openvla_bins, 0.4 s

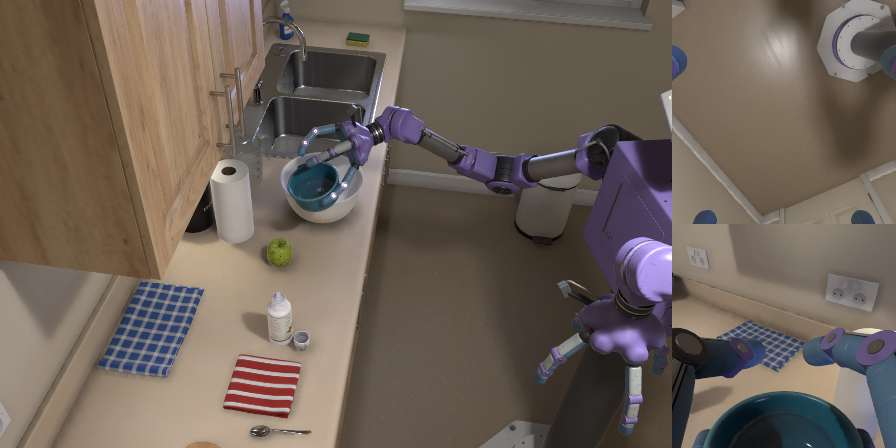R -69 -159 1747, -88 43 -20, -20 4 98, 119, tips 0 -35 179, 35 0 179, 2 104 181, -105 -2 180. L 477 266 1192, -2 74 67, -10 -67 73, 195, tips 0 110 179, 110 0 179, 0 -110 179, -110 0 179. Camera 1376, 2 -74 -67

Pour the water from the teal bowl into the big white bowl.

120 75 162 128 127 127 136 128 128 128 128 128 128 128 128 128 128 128 128 128 128 128 128 128 128 255 128 128 128 128 128 128 128 128 128 128 128 128
